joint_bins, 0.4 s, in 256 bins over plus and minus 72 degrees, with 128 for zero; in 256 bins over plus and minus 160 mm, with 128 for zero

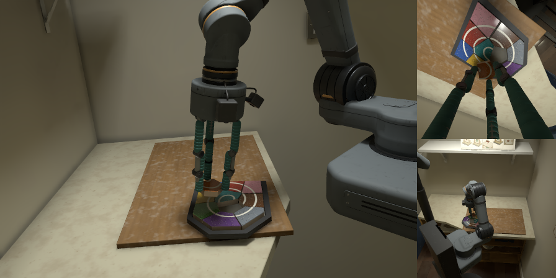R joints 9 -84 13 116 -22 51 -52, 331 293 937, 13 9 -99, -87 -47 -16, 45. Torso joints 698. Base. Camera -141 721 1243, 70 -64 -33, -69 -72 -8

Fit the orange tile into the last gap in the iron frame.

126 129 133 128 136 134 155 79 128 128 128 128
